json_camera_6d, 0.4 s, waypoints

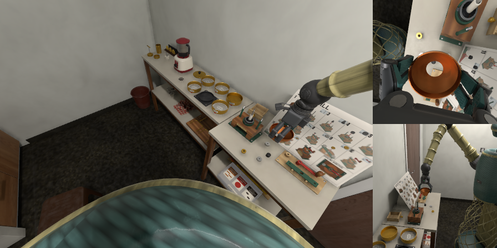R 443 40 665, -1 64 77, 81 -45 38, 99. Camera 729, 0 -64 -77
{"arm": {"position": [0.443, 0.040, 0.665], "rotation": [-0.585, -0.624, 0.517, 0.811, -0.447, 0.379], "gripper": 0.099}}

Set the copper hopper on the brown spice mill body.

{"arm": {"position": [0.391, -0.107, 0.709], "rotation": [-0.586, -0.628, 0.512, 0.810, -0.449, 0.377], "gripper": 0.089}}
